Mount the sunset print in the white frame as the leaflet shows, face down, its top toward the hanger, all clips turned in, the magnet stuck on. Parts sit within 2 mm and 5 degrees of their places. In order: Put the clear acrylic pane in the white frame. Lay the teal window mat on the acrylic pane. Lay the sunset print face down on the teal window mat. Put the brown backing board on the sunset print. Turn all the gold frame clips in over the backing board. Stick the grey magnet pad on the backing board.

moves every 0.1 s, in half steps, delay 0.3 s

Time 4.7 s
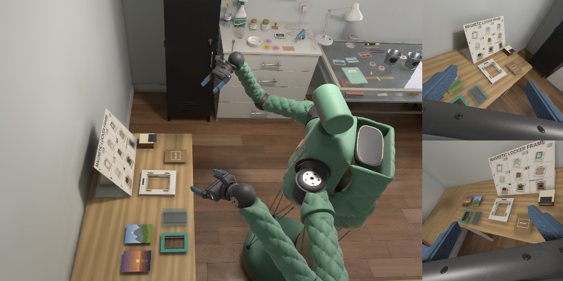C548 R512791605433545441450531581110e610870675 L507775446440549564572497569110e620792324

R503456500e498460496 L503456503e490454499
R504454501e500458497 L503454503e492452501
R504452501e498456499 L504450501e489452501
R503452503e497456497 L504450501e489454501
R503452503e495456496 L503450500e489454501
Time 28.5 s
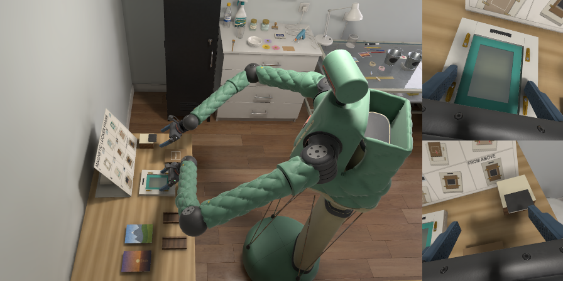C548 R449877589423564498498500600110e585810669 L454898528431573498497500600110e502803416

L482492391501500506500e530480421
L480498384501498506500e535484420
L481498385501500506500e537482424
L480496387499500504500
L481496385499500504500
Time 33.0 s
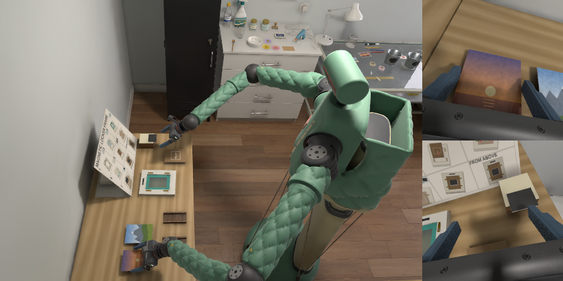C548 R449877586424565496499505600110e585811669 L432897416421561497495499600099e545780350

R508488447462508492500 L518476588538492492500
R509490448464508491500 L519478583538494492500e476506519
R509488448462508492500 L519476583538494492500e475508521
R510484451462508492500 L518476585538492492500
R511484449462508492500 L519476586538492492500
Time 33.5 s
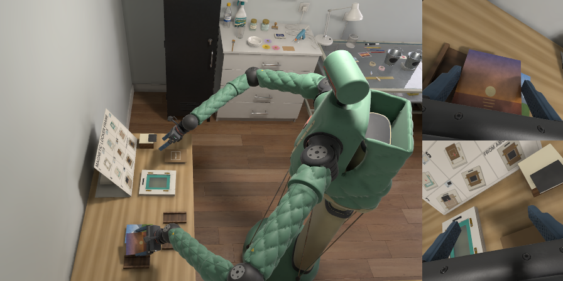C548 R451874574428567480508536593110e586816667 L435889434423564509488472595099e544780351

R509484448462508492500 L519474586538492492500
R508486450464508493500 L517476582536494494500
R509488448464508493500 L518476585536494494500
R508486450462508492500 L516474584538492492500
R508486452462508492500 L517474582538492492500
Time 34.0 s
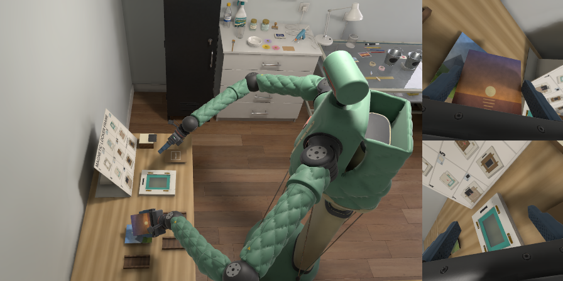C548 R453871560432563463519564575110e587823663 L439884456426562526479442579099e541782354

R508484450462508492500 L519474586539492494500
R509482448464508493500 L518474585538494495500e479538532
R508484450464508493500 L517474582536494494500
R508482452462508492500 L516472584538494492500
R510484451462508492500 L517474582538492492500
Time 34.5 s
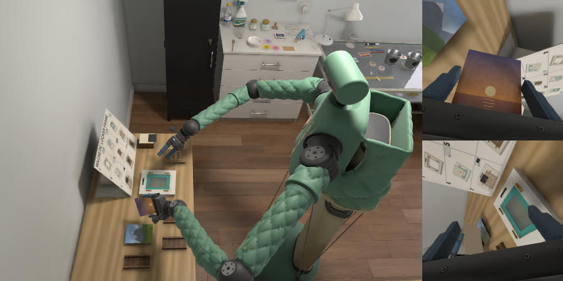C548 R455868547433554448529583548110e588833657 L442878479427555541470421553099e538789358

R510482451464508493500e506548455 L517472582536492494500
R509484455465508495500e506548455 L517472582536492494500
R508486460468506494500e502540460 L517472582536492494500
R504490477480504496500 L514478564531494494500
R503494490 L511482546521496497500
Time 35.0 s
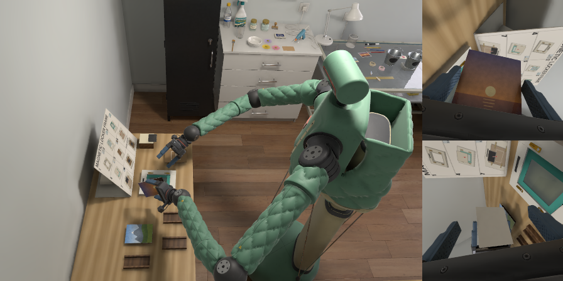C548 R457865534433540438539591517110e592844649 L445872500427543553462410522099e535800364

L506488524511498499500
hold
hold
R503496500
hold
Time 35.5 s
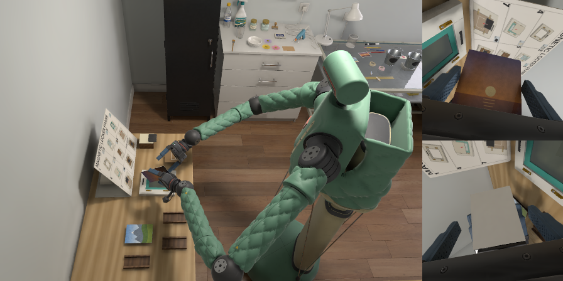C548 R458863528432533434542591501110e594851643 L448867515426533558458409498099e534812371

hold
R504496501
R504494501
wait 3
R500498487
R495500472
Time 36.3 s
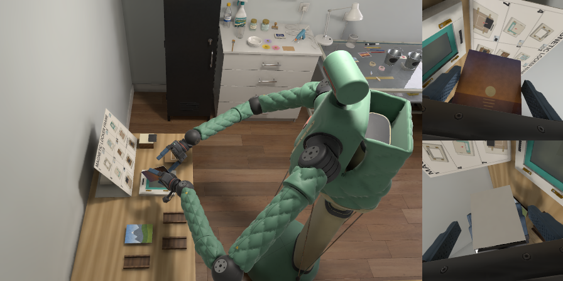C548 R458863528432533434542591501110e594851643 L448867515426533559458409498099e534812371

R491500458
R489500454
R494500464
R499498479
hold
hold
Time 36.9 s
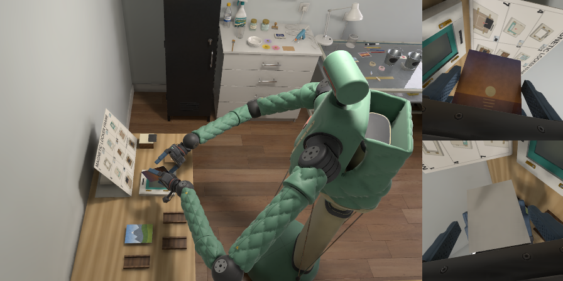C548 R455863520432533434542591501110e590853637 L448868515426533559458409498099e534812371

hold
R503498500500500500485
hold
hold
R504496501
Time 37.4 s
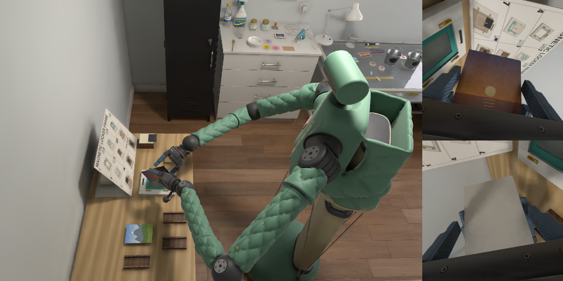C548 R455864518432533434542591501110e590854635 L448867515426533559458409498099e534812371

hold
R504494501500500500495
hold
hold
hold
L502498501500500500511
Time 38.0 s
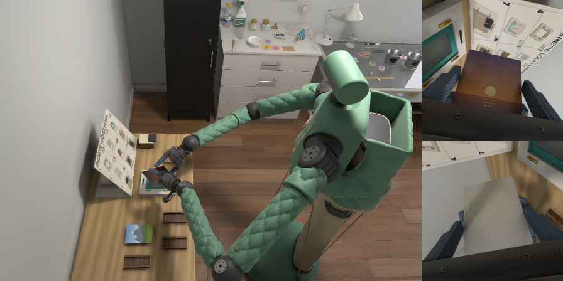C548 R455864517432533434542591502099e590854634 L448867515426533559458409498099e534812371

R504496501
hold
hold
L503496490
L504496467
R504498501503500503500 L502494447497502503500e517476470
